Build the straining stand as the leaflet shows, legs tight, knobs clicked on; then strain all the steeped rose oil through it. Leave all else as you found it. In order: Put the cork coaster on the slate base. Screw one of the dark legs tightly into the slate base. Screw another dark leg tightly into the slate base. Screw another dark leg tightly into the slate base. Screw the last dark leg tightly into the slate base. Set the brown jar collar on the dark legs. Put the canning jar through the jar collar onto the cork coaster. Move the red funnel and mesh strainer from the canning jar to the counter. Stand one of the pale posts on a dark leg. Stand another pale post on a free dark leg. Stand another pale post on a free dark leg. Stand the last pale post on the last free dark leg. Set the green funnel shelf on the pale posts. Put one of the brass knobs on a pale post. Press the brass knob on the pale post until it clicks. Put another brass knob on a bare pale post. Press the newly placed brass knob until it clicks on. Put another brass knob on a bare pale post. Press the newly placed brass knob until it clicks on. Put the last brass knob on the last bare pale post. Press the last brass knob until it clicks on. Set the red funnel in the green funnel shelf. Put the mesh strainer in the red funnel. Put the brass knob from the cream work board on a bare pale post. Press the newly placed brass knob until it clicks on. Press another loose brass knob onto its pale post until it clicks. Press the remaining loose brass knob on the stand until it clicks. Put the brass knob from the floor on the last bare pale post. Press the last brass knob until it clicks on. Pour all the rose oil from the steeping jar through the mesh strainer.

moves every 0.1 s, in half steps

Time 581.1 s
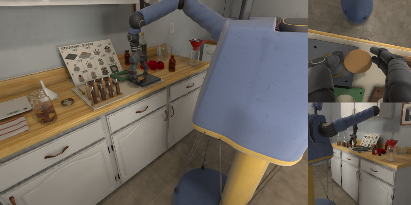C531 R471610508512598486436497424066t500454676i515539678m485547678e544495582

R534502601498500493500e568492533
R530510590498500493500e553510533
R525514574496500495500e540516527
R517514558498500496500e527514520
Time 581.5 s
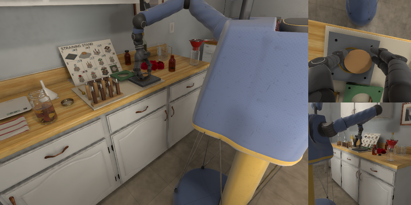C531 R476612527516597483435497424066t500454676i515538678m485547678e557495588

R513514540500500497500e516512512
R511512526500500497500
R506506512
hold
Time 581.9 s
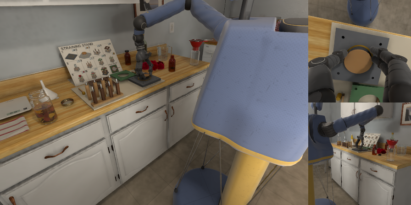C531 R478615532517597482435497424066t500454676i515538678m485547678e560497591

R500498497503500500500
hold
hold
hold
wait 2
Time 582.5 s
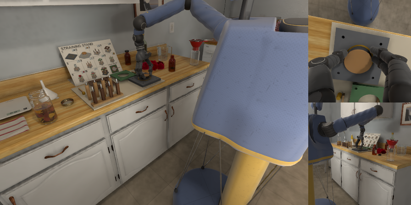C531 R478615532517597483435498424066t500454676i515538678m485547678e559497590

R500498497496500499500
R497502500490502497500
R495508504484502495500
R496510502488502496500
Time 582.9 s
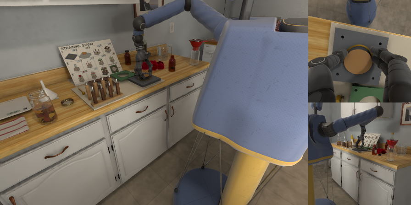C531 R477616532519595476434494425066t500454676i515538678m485547678e560500592

R498508499491500498500
R499506494t500506500i500497500m500494500
R501496496502500501500
R501498496500500500500
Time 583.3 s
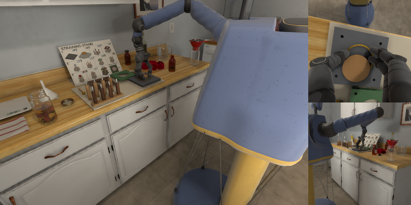C531 R477617533520594473434493425056t500459676i515537678m485537677e560501593

R500498497
Rt500504499m500499500
R500498497
hold
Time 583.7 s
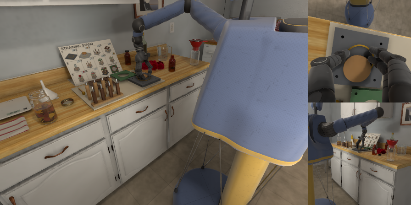C531 R477617533520594472434492425053t500460676i515536678m485536678e560502593

Rt500499500i500504500m500504500
hold
Rt500498501
R498488499502502501500t500499501i500492501m500492501
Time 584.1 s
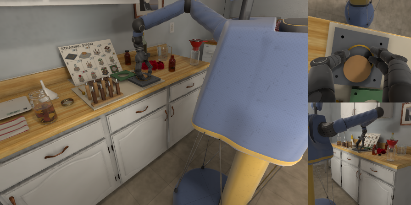C531 R477617532520594472434492425057t500459676i515539678m485539678e560502593

R496468502505504504500i500489500m500489500
R485460516513512510500i500488500m500489500
R467472538527524520500t500504500i500500499m500500499
R453488552538534529500t500509498i500499499m500500499e524482501
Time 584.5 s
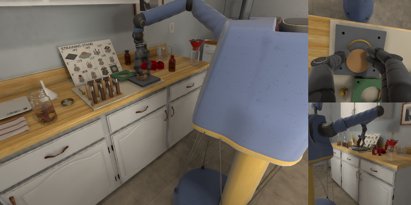C531 R473611537511597480428494431047t500459677i515529678m485529678e564498593

R447498553540538530500t500507499i500497500m500496500e514484498
R451500548537536528500t500511500i500496501m500497501e501488496
R460504540532530524500t500503501m500497501e492494494
R470506530526522519500t500504500i500498500m500498500e489498494
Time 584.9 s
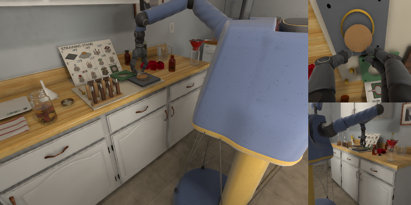C531 R464612547491600502415494447036t500469676i515527678m485528678e564495592

R482512517518512513500e488506499
R492512507510506507500t500504499i500496499m500496499e492508501
R497508500t500501500i500499500m500499500
Rt500503500i500497500m500498500
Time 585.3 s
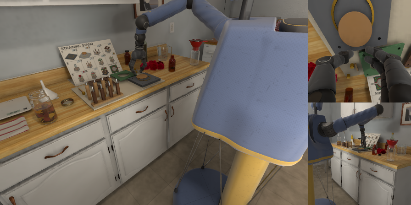C531 R460614551484598513412492454030t500472676i515524678m485525678e563495591

R500498497502500501500t500501501i500501501m500501501
Rt500501500i500499500m500499500
Ri500502500m500501500
Ri500501500
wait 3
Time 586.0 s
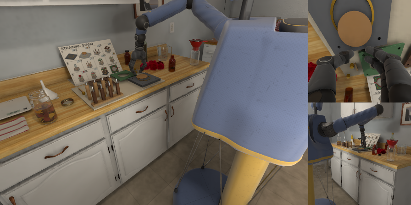C531 R460614551484598514412492454030t500473676i515525678m485526678e562495591

R505508496499510502500
R509518494499520502500
R516516485499516502500
R520504473
